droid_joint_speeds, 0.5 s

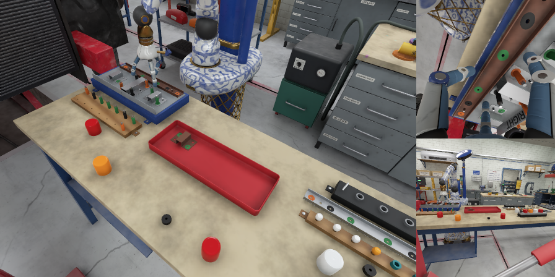R joints -28 11 -48 134 13 39 -29, 359 -88 26, 0 0 -100, 100 -1 0, 112, tips 0 -30 145, 70 40 147, -70 41 147. Torso joints 539. Base. Camera 999 683 611, -58 -39 -71, -60 80 5

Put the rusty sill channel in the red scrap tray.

[0.01, 0.01, 0.00, 0.00, 0.01, -0.01, -0.01, 0.23, 0.000, 0.014, 0.002, 0.001, 0.001, -0.002, -0.004, 0.002, -0.002, 0.000, 0.000, 0.000, 0.000]
